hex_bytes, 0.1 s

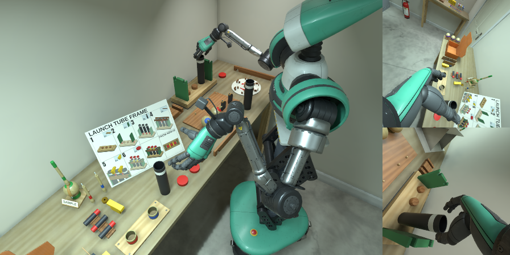R 11 805 1473, -32 85 41, -78 0 -62, 61, tips 15 7 124, 24 83 126, 7 83 126, -10 41 61, -22 40 55. L -82 605 535, -67 54 50, 30 -42 86, 96, tips 15 12 123, 21 -106 124, 4 -106 125, -13 -107 122, -28 -104 102. Base. Camera 1057, -5 70 71, 100 6 0

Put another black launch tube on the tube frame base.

8ED80C7687CD7FA7A550280080C80080080080080080080080080681C800800800800800800800800800000800800800800800800800800800800800800800800800800800800
